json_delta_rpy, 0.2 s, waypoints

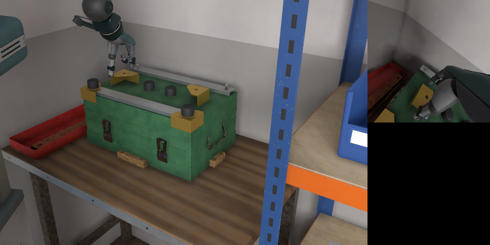R 557 -166 218, 4 13 -99, 86 -52 -4, 49, tips 15 4 126, 15 93 125, 6 43 74. Base. Camera -583 -465 634, 88 9 -46, 9 -100 -1

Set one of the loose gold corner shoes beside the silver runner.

{"arm": {"position": {"x": 0.1, "y": 0.0, "z": -8.1}, "rotation": {"roll": 0.1, "pitch": -0.1, "yaw": 0.1}, "grip": 0.50, "thumb": {"thumb_x": 0.0, "thumb_y": 0.0, "thumb_z": -1.0}, "index": {"index_x": 0.0, "index_y": -11.0, "index_z": 1.0}, "middle": {"middle_x": 0.0, "middle_y": 0.0, "middle_z": -2.0}}}
